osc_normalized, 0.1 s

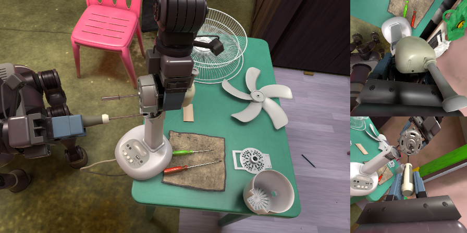R 529 323 1029, 20 98 -4, 37 -4 93, 25. L 531 517 1053, 20 -14 -97, 96 -19 22, 74. Camera 788 368 1447, -42 30 -86, 43 90 10

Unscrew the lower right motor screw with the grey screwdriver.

[-0.008, 0.000, -0.005, 0.077, 0.332, -0.016, 1.00, 0.000, 0.000, 0.000, 0.000, 0.000, 0.000, -0.38]
